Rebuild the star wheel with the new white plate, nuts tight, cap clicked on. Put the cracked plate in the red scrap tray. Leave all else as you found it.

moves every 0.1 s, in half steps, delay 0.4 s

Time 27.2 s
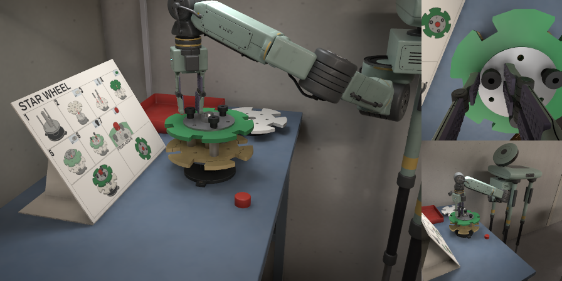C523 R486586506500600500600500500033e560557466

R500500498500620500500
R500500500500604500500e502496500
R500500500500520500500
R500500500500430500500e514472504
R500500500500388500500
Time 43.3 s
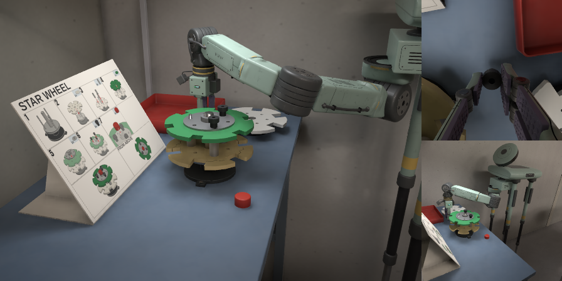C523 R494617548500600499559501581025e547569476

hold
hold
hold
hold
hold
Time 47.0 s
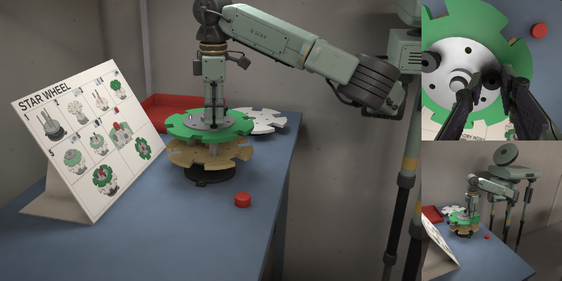C523 R501586490500600500523500403025e578555454

R500500500500380500500e500500500
R500500500500382500500e500502500
R502500500500382500500e502500500
R502500500500382500500e500502498
R502500500500384500504e502500498
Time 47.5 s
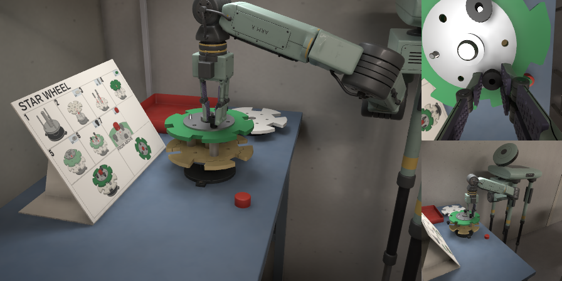C523 R501586490500600500598500478025e579552454

R502500500500380500500e502498500
R502500500500382500500e502500500
R502500500500382502500e502500498
R502500500500380502500e500502498
R500500500500380500500e500500500
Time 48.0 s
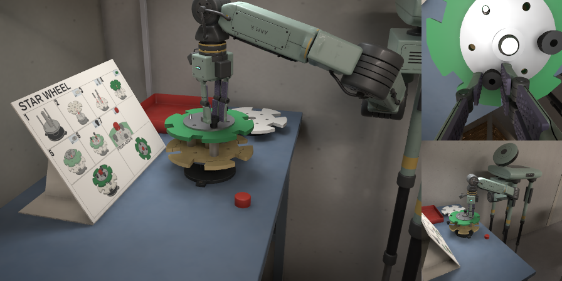C523 R501586490500600500563500578025e579552454

R500498500500380500500e500500500
R500498502500380500500e502498500
R500498502500384500500e500500500
R500498500500382500500e500500500
R500498500500380500500e500502500
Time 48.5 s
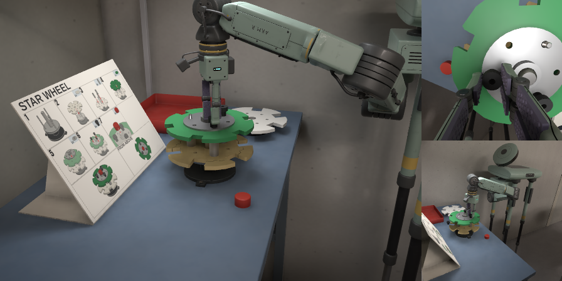C523 R501586490500600500457500590025e579552454

R500498500500384500500e500500500
R500498500500382500500e500500500
R500498500500380500500e500498500
R500498500500398500510e500500500
R500498500500480500508
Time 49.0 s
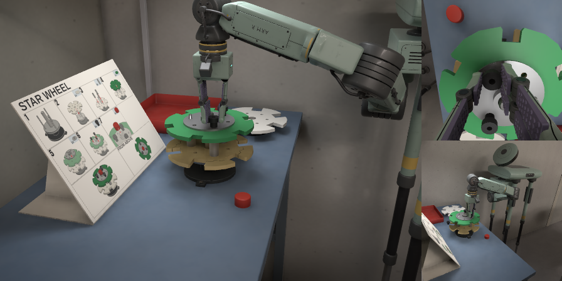C523 R501586490500600500400500502025e579552454

R500500500500570500500
R498502500500612500500
R500502502500618500500e494510499
R500500500500620500500
R500498500500620500500e502498500
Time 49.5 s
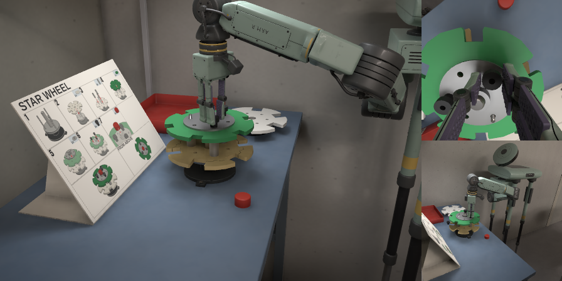C523 R501586490500600500422500437033e579553454

R500500500500620500500
R500500500500620500500e504492501
R500502500500620500500
R500500500500618500500e502498500
R500500500500618500500e502498500
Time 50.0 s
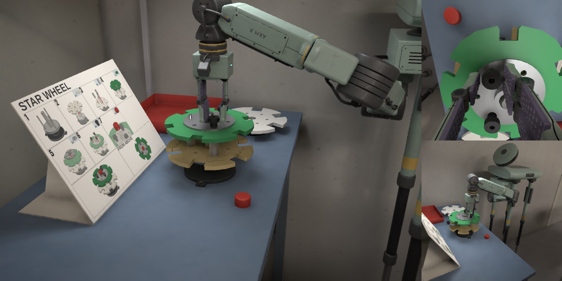C523 R501586490500600500413500550033e577557453

R500498500500620500500e504494501
R500500500500618500500e502500500
R500500500500618500500e498506500
R500500500500618500500e500500500
R500500500500622500500e502498498
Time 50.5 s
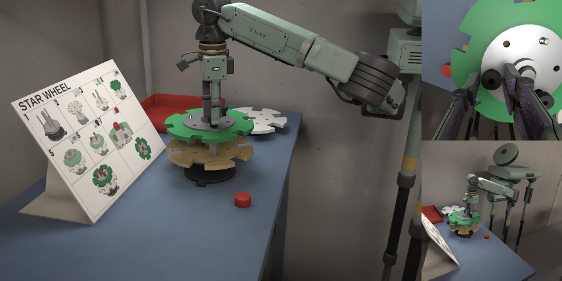C523 R501586490500600500497500600033e577556453

R500500500500620500500e502496500
R500500500500620500500
R500500500500618500500e502498500
R500500500500618500500
R500500500500618500500e502496500
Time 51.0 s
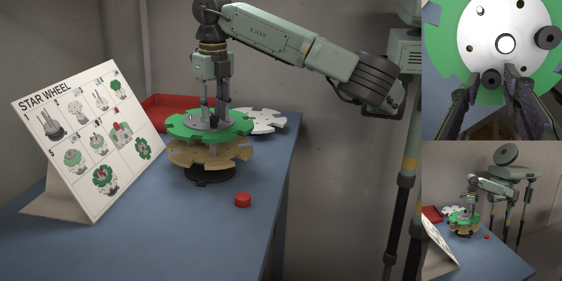C523 R501586490500600500589500547033e577556453

R498502500500620500486e500498500
R500500500500618500500e502494502
R500500500500604500500e502494502
R500498500500520500500
R500498500500428500500
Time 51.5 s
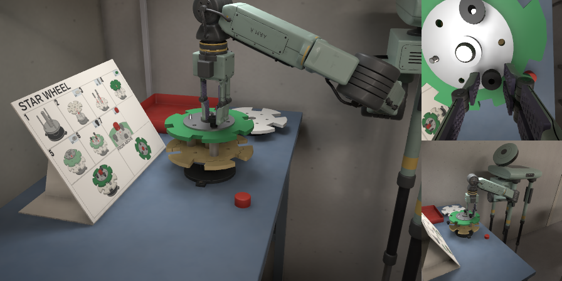C523 R501586490500600500573500432033e577556453

R500498500500390500500e509478506
R500498500500380500500e504490503
R500498500500378500500e500498502
R500498500500378500500e500500500
R500498500500380500500e500498500
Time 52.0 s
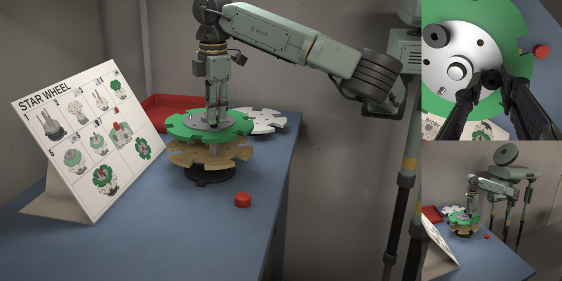C523 R501586490500600500560500420025e579552454

R500498500500380500500e500498500
R500498500500380500500e500500500
R500498500500380500500e500498502
R502498500500380500500e500500500
R502498500500380500500e500500500
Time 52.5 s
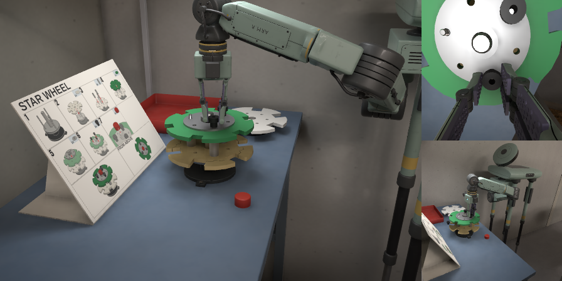C523 R501586490500600500598500519025e579552454

R502498500500380500500e500500500
R500498500500380500500e500498502
R500498500500382500500e500500500
R500498500500380500500e500500500
R500498500500382500500e500500500
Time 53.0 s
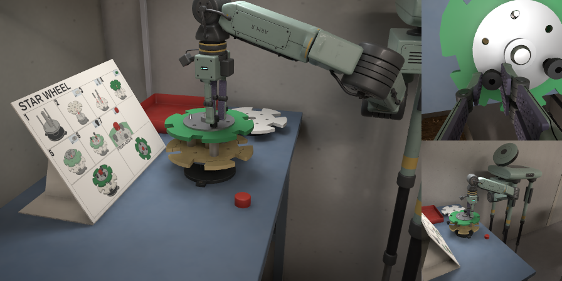C523 R501586490500600500536500593025e579552454

R500498500500378500500e500502500
R500498500500380502500e500500500
R500498500500382502500e502498500
R500498500500380500500e500498500
R500498500500382500500e500498500
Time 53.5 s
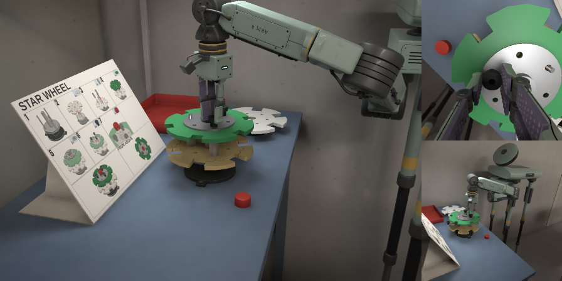C523 R501586490500600500431500573025e579552454

R500498500500382502500e500500500
R500498500500390502500e498504500
R500498500500432500500
R500498500500474500500
hold
